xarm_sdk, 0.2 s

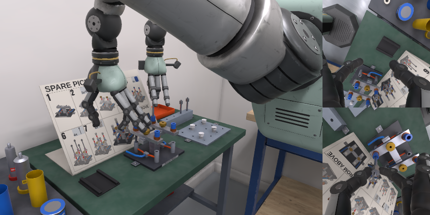R 543 -22 203, 1 2 -100, -87 49 0, 10, tips 0 -16 144, 23 84 143, 0 12 145, -23 90 140. L 423 272 223, 1 0 -100, 90 44 1, 50, tips 0 35 145, 23 -99 133, 0 -33 147, -23 -96 135. Base. Camera -47 613 463, 62 -71 -33, -75 -66 2
right.set_servo_cartesian([542.5, -21.7, 202.6, -179.9, 1.1, -119.1])
right.set_gripper_position(71)
right.move_thumb(0.0, -16.5, 144.2)
right.move_index(23.0, 83.9, 143.2)
right.move_middle(0.0, 11.7, 145.3)
right.move_ring(-23.0, 89.6, 139.7)
left.set_servo_cartesian([422.6, 271.9, 223.0, 179.3, 0.0, 116.0])
left.set_gripper_position(334)
left.move_thumb(0.0, 34.6, 144.8)
left.move_index(23.0, -98.7, 132.6)
left.move_middle(0.0, -32.7, 146.7)
left.move_ring(-23.0, -95.6, 135.1)
base.move(0.0, 0.0, 0.0)

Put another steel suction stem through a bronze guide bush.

right.set_servo_cartesian([542.6, -22.2, 186.8, -180.0, 1.0, -119.0])
right.set_gripper_position(0)
right.move_thumb(0.0, -7.6, 140.5)
right.move_index(23.0, 88.7, 139.5)
right.move_middle(0.0, -1.9, 139.5)
right.move_ring(-23.0, 90.2, 139.3)
left.set_servo_cartesian([422.8, 272.0, 222.8, 179.3, 0.0, 116.0])
left.set_gripper_position(340)
left.move_thumb(0.0, 35.0, 144.9)
left.move_index(23.0, -103.6, 127.9)
left.move_middle(0.0, -33.2, 146.8)
left.move_ring(-23.0, -99.6, 131.6)
base.move(0.0, -0.1, 0.0)
